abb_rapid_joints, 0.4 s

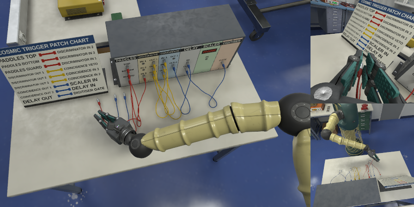R joints 108 36 52 100 10 43 112, 972 -138 174, 93 15 -34, 16 -99 0, 11. Torso joints 680. Camera 594 -68 989, 31 -31 -90, -67 -74 2
MoveAbsJ [107.8,36.0,51.7,99.9,9.6,43.4,112.0], vmax, fine, tool0;
g_MoveTo 10.7;
Set_torso [679.8];

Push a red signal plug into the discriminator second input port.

MoveAbsJ [109.1,39.5,50.3,102.9,15.8,58.3,112.9], vmax, fine, tool0;
g_MoveTo 0.0;
